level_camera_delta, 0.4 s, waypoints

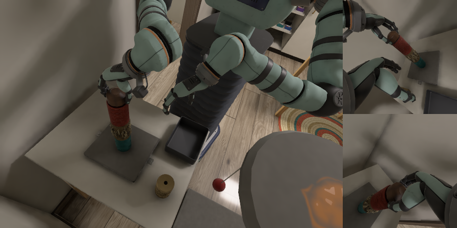R -92 365 320, 0 100 0, -94 0 34, 46, tips 13 11 104, 18 70 106, 3 69 105. L 80 399 337, 0 100 0, 89 0 46, 70, tips 13 2 105, 18 -81 105, 4 -80 105. Base. Camera 672, 12 79 60, 99 -15 0

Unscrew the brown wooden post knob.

R499500501500408500483t501531492i499479496m501487497 L500500500500500500501t500500499i500500499m500500499 B500500500
